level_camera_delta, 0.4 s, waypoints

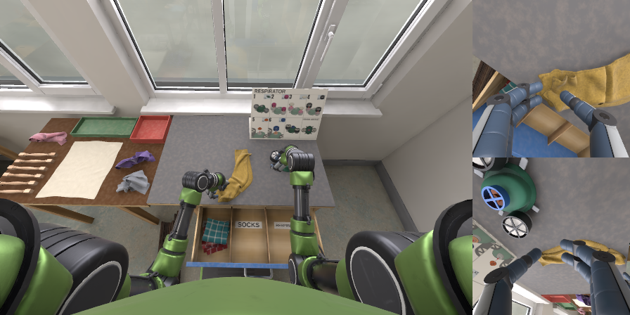R 195 709 428, -27 93 25, -37 14 -92, 29, tips 0 -24 145, 12 22 147, -12 23 147. L -84 787 307, 3 100 3, 81 -4 58, 26, tips 0 22 145, 12 -22 146, -12 -21 147. Base. Head 0 57. Camera 1601, 0 84 54, 100 0 0

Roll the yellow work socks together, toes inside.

R500500500500500500501t500500500i500499500m500501500 L510501506493500509514t500507500i500493500m500493500 B500500500
